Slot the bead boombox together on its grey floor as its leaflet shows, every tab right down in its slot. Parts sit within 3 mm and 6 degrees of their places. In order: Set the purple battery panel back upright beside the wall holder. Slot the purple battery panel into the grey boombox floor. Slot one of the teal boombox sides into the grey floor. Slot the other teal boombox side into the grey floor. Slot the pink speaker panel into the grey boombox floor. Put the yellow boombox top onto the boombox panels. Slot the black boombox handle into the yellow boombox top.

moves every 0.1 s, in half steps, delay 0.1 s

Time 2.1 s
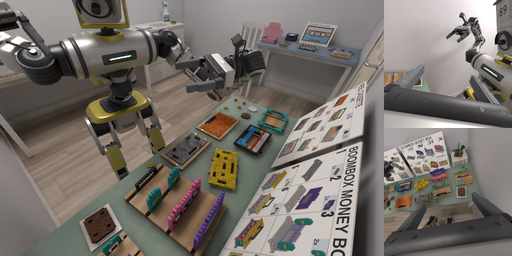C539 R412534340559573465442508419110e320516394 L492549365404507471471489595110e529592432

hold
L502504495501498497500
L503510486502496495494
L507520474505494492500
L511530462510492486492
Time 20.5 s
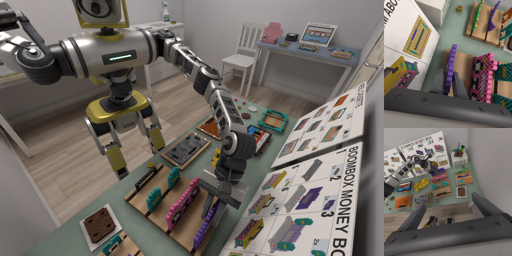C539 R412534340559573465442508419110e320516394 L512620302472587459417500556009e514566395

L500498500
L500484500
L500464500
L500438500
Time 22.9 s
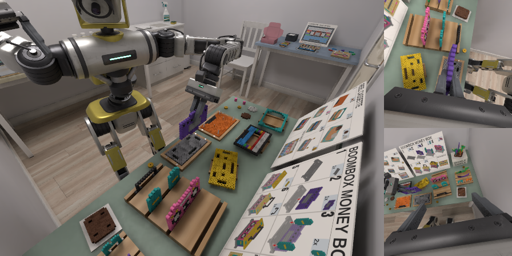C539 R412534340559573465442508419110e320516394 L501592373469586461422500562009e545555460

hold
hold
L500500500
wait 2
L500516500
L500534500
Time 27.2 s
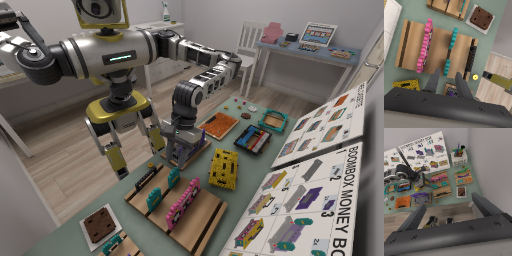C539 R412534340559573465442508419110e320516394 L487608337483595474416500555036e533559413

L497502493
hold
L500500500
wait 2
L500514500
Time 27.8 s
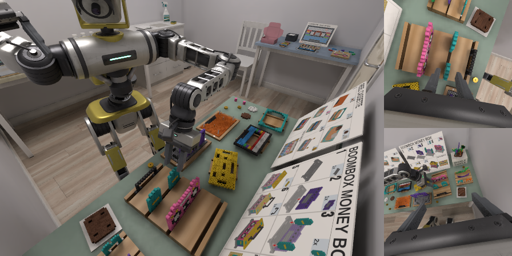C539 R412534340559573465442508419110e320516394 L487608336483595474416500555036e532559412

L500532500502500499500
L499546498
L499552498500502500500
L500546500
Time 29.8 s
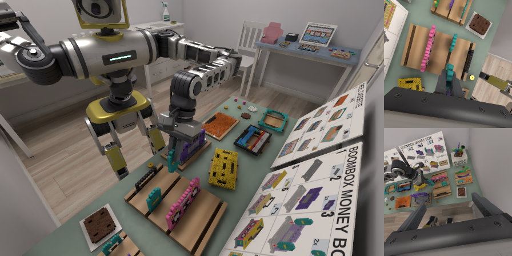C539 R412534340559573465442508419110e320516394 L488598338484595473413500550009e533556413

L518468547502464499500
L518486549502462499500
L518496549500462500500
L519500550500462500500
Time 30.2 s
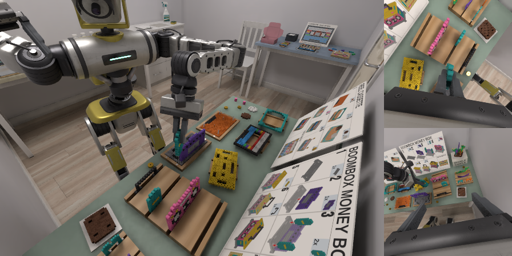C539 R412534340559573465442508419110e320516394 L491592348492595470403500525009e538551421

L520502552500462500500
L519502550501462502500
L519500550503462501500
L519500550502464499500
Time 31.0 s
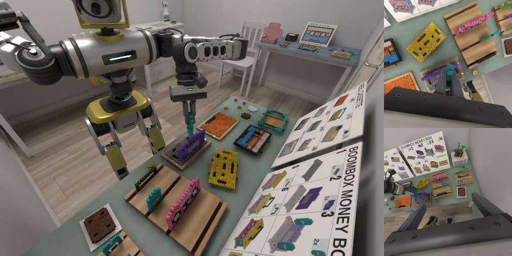C539 R412534340559573465442508419110e320516394 L500592371510595470405500468009e544549438

L520502552500462500500
L520502552500462500500
L517502551502462499500
L517500551502464499500
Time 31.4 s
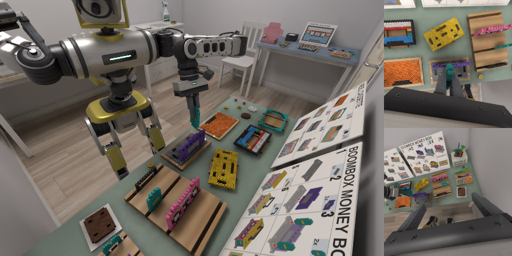C539 R412534340559573465442508419110e320516394 L504592382518595474418500442009e545549446

L516500547500468500500
L512500538501474502500
L510502526501480502500
L505502513502490499500
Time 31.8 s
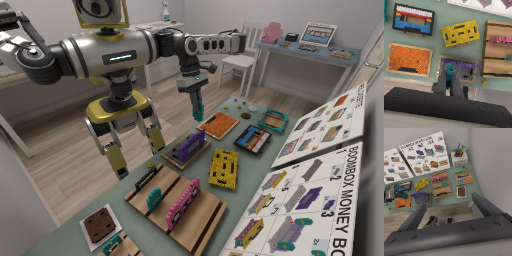C539 R412534340559573465442508419110e320516394 L507592392522595479433499426009e546549453

L502500506502496499500
L501500504500496500500
L501500504
hold
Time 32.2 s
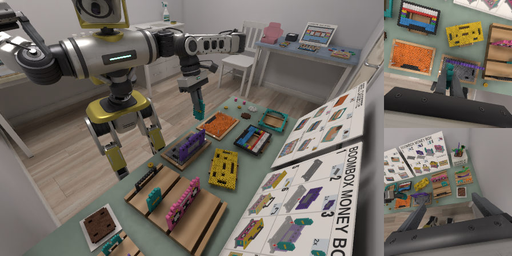C539 R412534340559573465442508419110e320516394 L508593393524595480437500422009e546549455

hold
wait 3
L500516500
L498534501
L499556503
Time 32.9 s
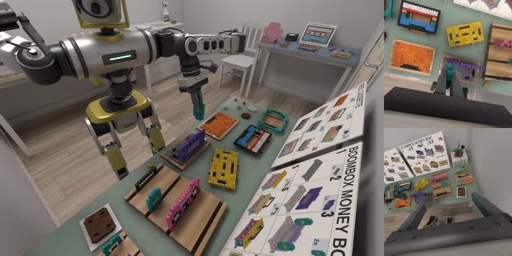C539 R412534340559573465442508419110e320516394 L508595393524595481437500423009e546551455

L501572502
L502578499e497534503
L503574497e496530500
L501560497e499524503
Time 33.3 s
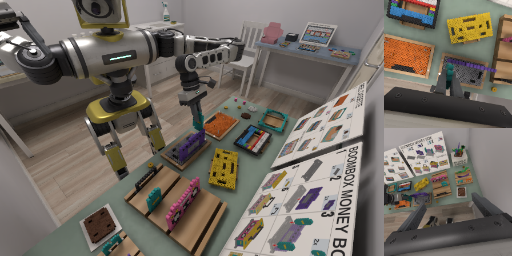C539 R412534340559573465442508419110e320516394 L508611393524595481437500423009e545558455

L500542500
L500526500
L501520502
L500516500
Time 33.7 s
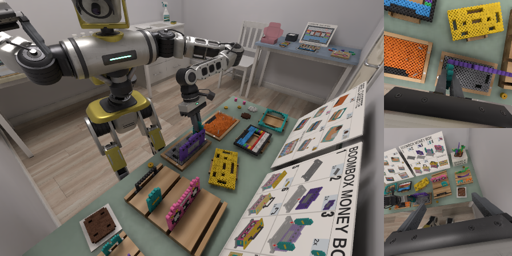C539 R412534340559573465442508419110e320516394 L508619393524595480437500423009e545561456

L500514500
L500510500
hold
hold
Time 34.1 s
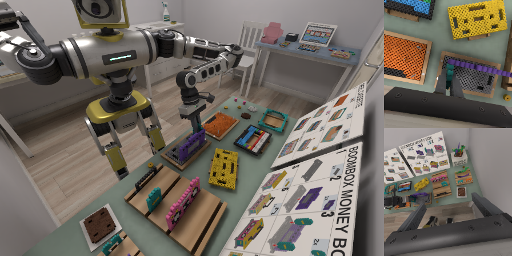C539 R412534340559573465442508419110e320516394 L508621393524595480437500423009e545562456

L500500500
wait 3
L500500500500500500521
hold
hold
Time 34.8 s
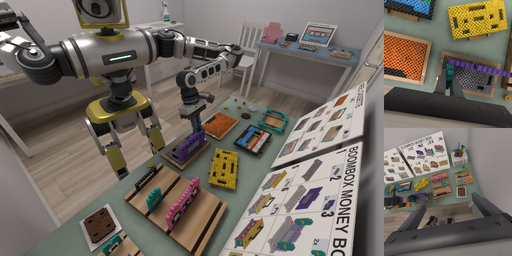C539 R412534340559573465442508419110e320516394 L508621393524595480437500423023e545562456

hold
hold
L500486500
L500468500
L499444496500502500500
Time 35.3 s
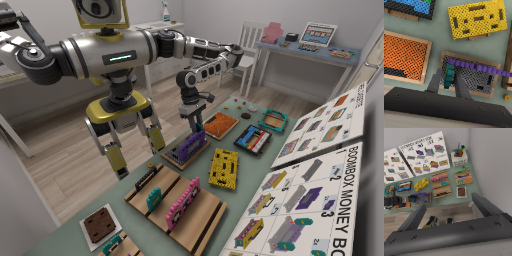C539 R412534340559573465442508419110e320516394 L508619393524595480437500423030e545561456

L496424491500504500500
L486436469499516498500
L475468445499530498500
L472492432498536501500
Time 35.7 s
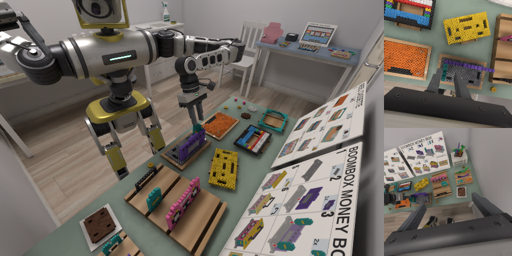C539 R412534340559573465442508419110e320516394 L506606389523595478430500429030e545556449

L471502430498538501500e495494446
L469504430497538499500
L469502430496536500503
L470502432496536501500
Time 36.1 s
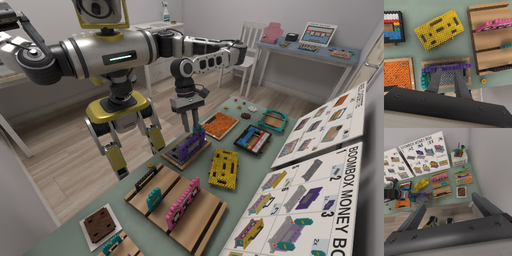C539 R412534340559573465442508419110e320516394 L500606375516595472415500448030e544555440

L470502432496538501500
L470502432497538499500
L470500432497536499500
L470500432496536500500
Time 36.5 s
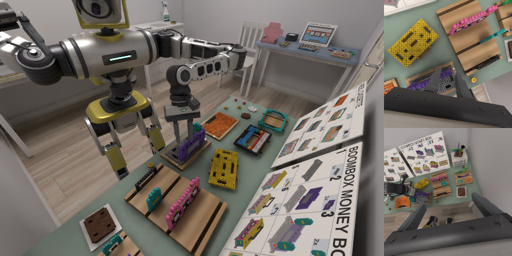C539 R412534340559573465442508419110e320516394 L494606360508594467403499474033e541556429

L470502432496538501500
L470502432496538501500
L468502433496536500500
L469502435496536500500
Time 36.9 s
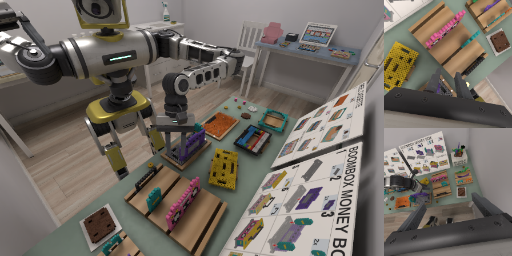C539 R412534340559573465442508419110e320516394 L486607343496593464400498505033e535557416

L469502435497538499503
L471500434497538499500
L471500434496536501500
L473502440496534501500
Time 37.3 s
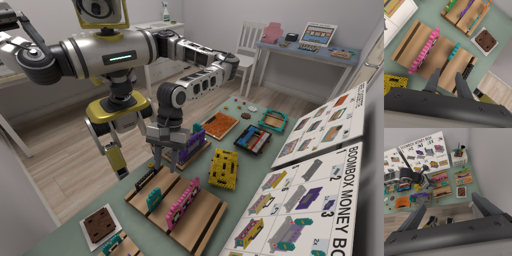C539 R412534340559573465442508419110e320516394 L480607331488593465405499530036e529558408

L475502445497532499500
L481500460497524499500
L489500476497514499500
L496500489498506501500
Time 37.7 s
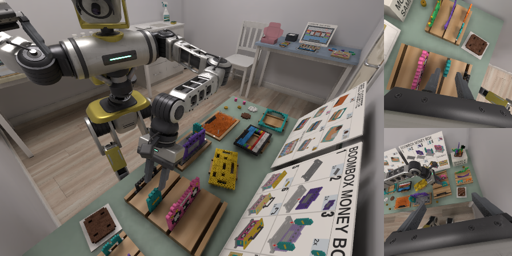C539 R412534340559573465442508419110e320516394 L475607319480592467414499551036e521559400

L497500493500504500500
L497500493
L498500494500502500500
L499500496498502501500
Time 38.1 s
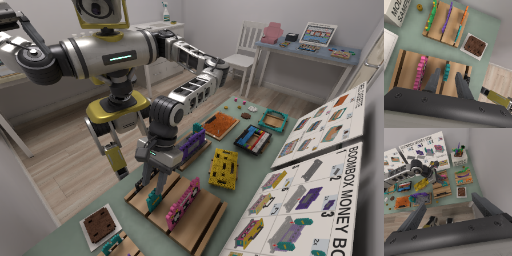C539 R412534340559573465442508419110e320516394 L474607317479592468416500554036e519559398

hold
hold
L500518500
L500536500
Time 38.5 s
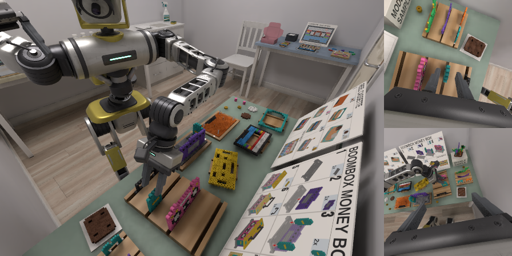C539 R412534340559573465442508419110e320516394 L474607316478592467417500555036e519559398

L500550500500502500500
L499552498
L499544498
L500530500
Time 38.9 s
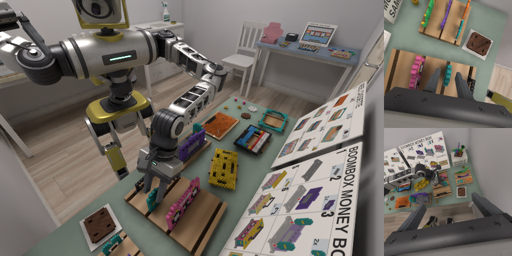C539 R412534340559573465442508419110e320516394 L474618316478592467417500556036e518565398

L500516500
hold
hold
L498500501502500499464
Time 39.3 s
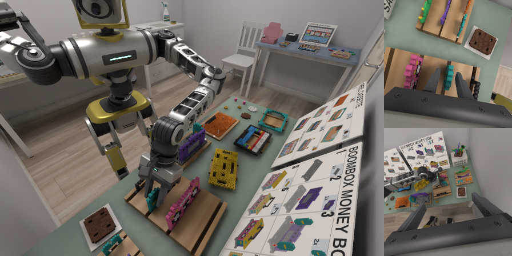C539 R412534340559573465442508419110e320516394 L474621316478592467417500556036e518566398

hold
hold
hold
L502496499
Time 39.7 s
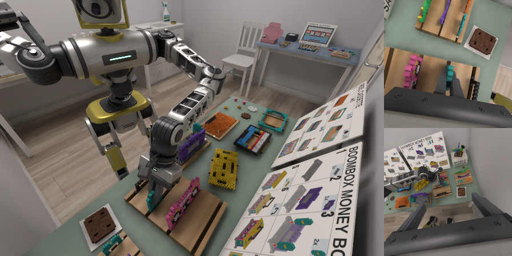C539 R412534340559573465442508419110e320516394 L473621316478592468417500556009e517566398

L500480500
L500460500
L500434500
L501414502
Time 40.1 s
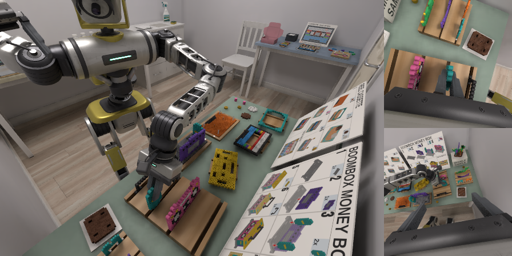C539 R412534340559573465442508419110e320516394 L474615316478592468417500556009e518564398

L504404511500490500500
L507410523500480500500
L508434533500472500500
L509462540500466500500
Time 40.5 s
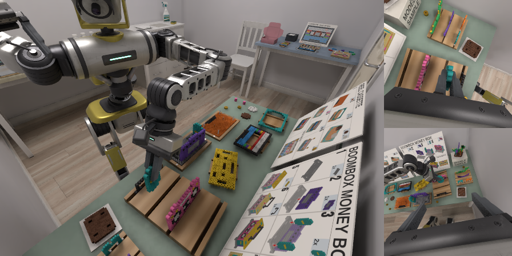C539 R412534340559573465442508419110e320516394 L475596319482592465412500547009e521554399

L511482541500462500500e524474525
L512490543500462500500
L512496543500462500500
L512500543501462502500
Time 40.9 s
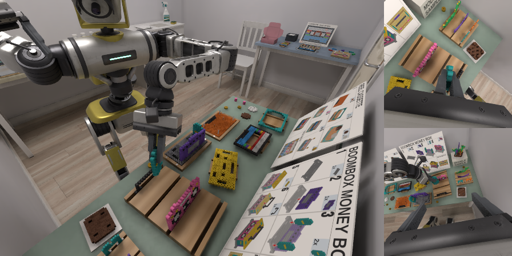C539 R412534340559573465442508419110e320516394 L477591329492592461402500521009e526548405

L510502543503462501500
L510502543502462499500
L512500543500464500500
L513500544500464500500
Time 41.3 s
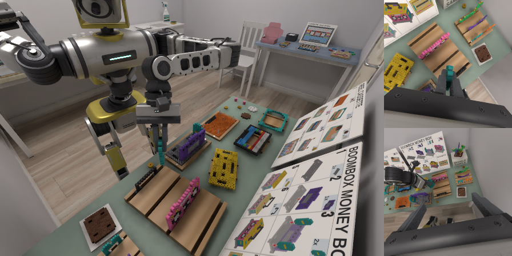C539 R412534340559573465442508419110e320516394 L480592339504592461401500489009e530546410

L511502545502462499500
L511502545502462499500
L511502545500462500500
L513502544500462500500
